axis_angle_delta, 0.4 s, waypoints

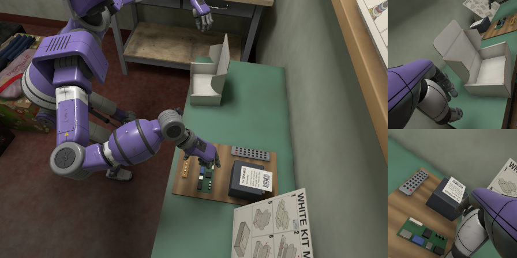R 502 -424 904, 0 0 -100, 97 -23 0, 71, tips 15 -12 123, 15 104 124, 6 44 74, -10 40 66. L 522 302 947, 13 -17 -98, -59 78 -21, 21, tips 15 -29 124, 21 -64 125, 4 -65 125, -12 -65 122. Base. Camera 423 -837 1674, 5 58 -81, 100 -2 5

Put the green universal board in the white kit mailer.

right position: 0.0 0.1 0.0; rotation: 0.30 -0.93 0.22 0.1; gripper: 7.1; thumb: 0.0 0.0 0.0; index: 0.0 0.2 0.0; middle: 0.0 0.0 0.1; ring: 0.0 0.0 0.0
left position: 0.0 0.1 0.0; rotation: -0.10 0.99 -0.12 0.1; gripper: 2.0; thumb: 0.0 0.0 0.0; middle: 0.0 -0.1 0.0; ring: 0.0 0.0 0.0
base: -0.6 -3.1 3.8
